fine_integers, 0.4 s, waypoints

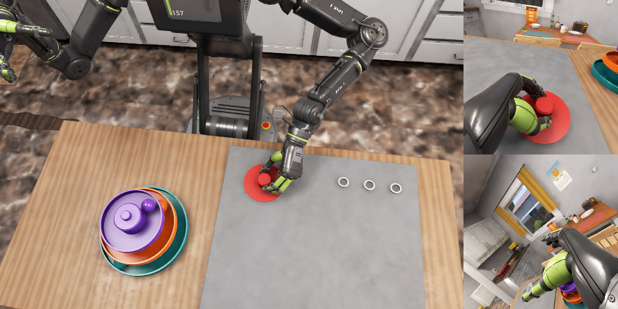R 454 -229 443, 22 98 -5, 96 -21 17, 96, tips 15 -12 123, 21 106 124, 4 106 125, -13 107 122, -28 104 102. L 501 273 30, 33 -62 -71, -92 -39 -10, 33, tips 16 -22 124, 24 -70 125, 6 -69 125, -10 -40 62, -21 -40 56. Base. Camera 859 327 939, -42 -16 -89, -19 98 -9
45417,-22907,44281,-13329,-12773,-14635,9600,1494,-1204,12306,2111,10565,12424,395,10633,12532,-1255,10669,12163,-2815,10436,10223,50059,27253,3045,21598,-14973,9580,3252,1550,-2228,12403,2368,-7031,12513,623,-6930,12467,-978,-4003,6195,-2086,-3959,5575,0,0,0

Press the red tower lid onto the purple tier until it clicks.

45407,-22924,44281,-13322,-12776,-14645,9600,1492,-1200,12307,2113,10562,12425,393,10631,12533,-1256,10665,12164,-2816,10434,10224,50166,27290,3679,21557,-14930,9666,1742,1834,-5699,11096,2171,-5293,12009,543,-5388,11860,-974,-4052,5811,-2088,-3986,5310,-40,-2,0
